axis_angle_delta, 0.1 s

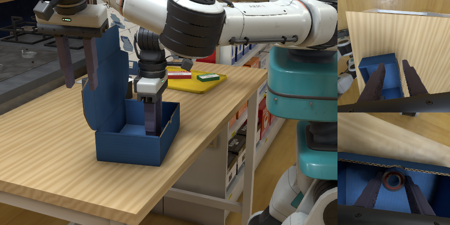R 411 79 21, 0 0 -100, 1 100 0, 51. L 516 275 225, 3 -25 -97, 100 -1 4, 40. Base. Camera 136 1190 533, 19 -91 -36, -98 -21 -1

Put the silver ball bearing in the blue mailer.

right position: 0.0 0.0 -0.2; rotation: 0.04 0.05 1.00 0.5; gripper: 6.7
left position: 0.0 0.0 0.0
base: 0.0 0.0 0.0
